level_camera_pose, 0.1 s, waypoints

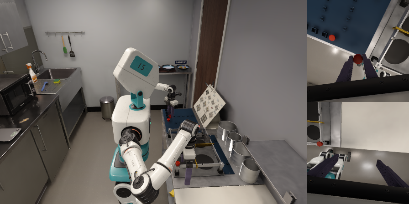R 153 736 653, 0 100 0, -2 0 -100, 128. L 146 890 1399, 0 100 1, 57 1 -82, 31. Base. Camera 1046, 0 47 88, 100 1 0
R538684413500600500498500400128 L537722600500600501557501418031 B500500500

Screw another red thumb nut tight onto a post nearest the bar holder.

L536723594500600500569500427021
